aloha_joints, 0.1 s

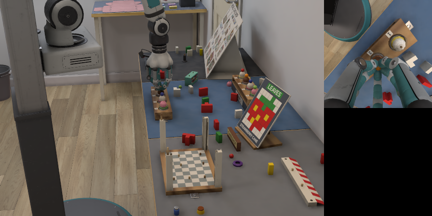R joints -5 30 134 0 16 29, 419 30 73, 0 0 -100, 91 -41 0, 9, tips 0 -11 146, 12 -4 146, 7 11 146, -8 10 146, -10 -5 146. Torso joints 751. Base. Camera -121 -1567 756, 29 86 -42, 94 -33 -3
[-0.082, 0.527, 2.339, -0.001, 0.273, 0.503, 0.05, 0.000, -0.011, 0.146, 0.012, -0.004, 0.146, 0.007, 0.011, 0.146, -0.008, 0.010, 0.146, -0.010, -0.005, 0.146, 0.751, 0.000, 0.000, 0.000]

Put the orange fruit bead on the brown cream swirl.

[-0.081, 0.518, 2.342, -0.001, 0.282, 0.503, 0.00, 0.000, 0.004, 0.136, -0.010, 0.003, 0.131, -0.005, -0.009, 0.131, 0.006, -0.008, 0.131, 0.011, 0.004, 0.131, 0.751, 0.000, 0.000, 0.000]
